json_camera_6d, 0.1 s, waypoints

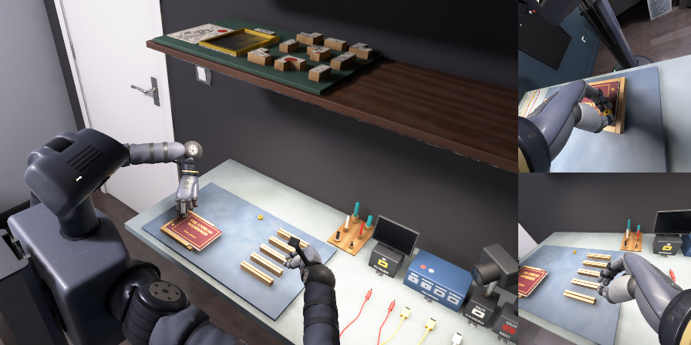R 85 255 1135, -57 32 76, 62 -43 65, 4, tips 15 37 124, 23 56 126, 6 56 125, -10 40 66, -22 39 59. L -269 143 1438, -2 82 57, 11 -56 82, 10, tips 17 -34 124, 24 -58 125, 6 -60 125, -10 -43 56, -22 -41 51. Base. Camera 1002, 3 -82 -57
{"right": {"position": [0.085, 0.255, 1.135], "rotation": [-0.533, -0.845, -0.049, 0.623, -0.431, 0.653], "gripper": 0.004, "thumb": [0.015, 0.037, 0.124], "index": [0.023, 0.056, 0.126], "middle": [0.006, 0.056, 0.125], "ring": [-0.010, 0.040, 0.066], "little": [-0.022, 0.039, 0.059]}, "left": {"position": [-0.269, 0.143, 1.438], "rotation": [-0.994, -0.081, 0.075, 0.108, -0.561, 0.821], "gripper": 0.010, "thumb": [0.017, -0.034, 0.124], "index": [0.024, -0.058, 0.125], "middle": [0.006, -0.060, 0.125], "ring": [-0.010, -0.043, 0.056], "little": [-0.022, -0.041, 0.051]}, "base": [0.000, 0.000, 0.000]}

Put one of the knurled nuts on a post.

{"right": {"position": [0.085, 0.255, 1.135], "rotation": [-0.531, -0.846, -0.048, 0.623, -0.429, 0.654], "gripper": 0.004, "thumb": [0.015, 0.038, 0.124], "index": [0.024, 0.056, 0.125], "middle": [0.006, 0.056, 0.125], "ring": [-0.010, 0.040, 0.066], "little": [-0.021, 0.039, 0.059]}, "left": {"position": [-0.268, 0.142, 1.439], "rotation": [-0.900, -0.269, 0.342, 0.435, -0.506, 0.745], "gripper": 0.000, "thumb": [0.016, -0.042, 0.122], "index": [0.023, -0.053, 0.123], "middle": [0.006, -0.056, 0.123], "ring": [-0.010, -0.044, 0.055], "little": [-0.021, -0.041, 0.051]}, "base": [0.000, 0.000, 0.001]}
